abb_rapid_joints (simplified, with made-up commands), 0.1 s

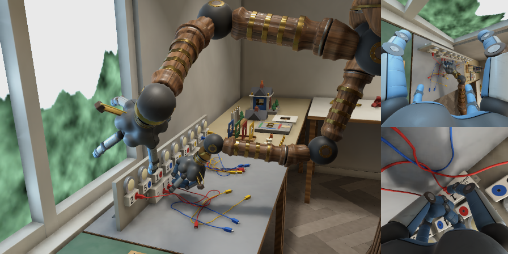R joints -57 22 45 82 -25 -59 14, 796 12 57, 64 0 -77, 77 0 64, 0, tips 0 18 151, 22 0 179, 0 -24 110, -22 0 179. L joints -5 103 112 104 -61 -114 57, 704 455 439, 61 -61 -51, 56 -13 82, 195, tips 0 110 179, 110 0 179, 0 -110 179, -110 0 179. Torso joints 423. Base. Camera 186 1275 747, 37 -88 -29, -93 -38 -3
T_ROB_R: MoveAbsJ [-57.4,22.1,44.6,82.4,-24.9,-59.2,14.4], v10, fine, tool0;
T_ROB_R: g_MoveTo 0.0;
T_ROB_R: Set_thumb [0.0,18.5,150.5];
T_ROB_R: Set_index [22.2,0.0,178.7];
T_ROB_R: Set_middle [0.0,-23.7,109.8];
T_ROB_R: Set_ring [-21.9,0.2,178.6];
T_ROB_L: MoveAbsJ [-4.9,103.0,111.5,104.3,-61.1,-113.6,57.3], v10, fine, tool0;
T_ROB_L: g_MoveTo 195.4;
T_ROB_L: Set_thumb [0.0,109.7,178.8];
T_ROB_L: Set_index [109.8,0.0,178.8];
T_ROB_L: Set_middle [0.0,-109.8,178.8];
T_ROB_L: Set_ring [-109.8,0.0,178.8];
Set_torso [423.4];
Set_base [0.0,0.0,0.0];

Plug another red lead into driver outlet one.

T_ROB_R: MoveAbsJ [-55.8,23.1,44.4,78.5,-25.6,-56.2,14.6], v200, fine, tool0;
T_ROB_R: Set_thumb [0.0,22.6,146.0];
T_ROB_R: Set_index [22.2,0.4,179.2];
T_ROB_R: Set_middle [0.0,-26.2,113.7];
T_ROB_R: Set_ring [-21.8,0.4,178.8];
T_ROB_L: MoveAbsJ [-4.9,103.0,111.5,104.4,-61.1,-113.7,57.3], v10, fine, tool0;
Set_base [0.0,-0.1,0.0];
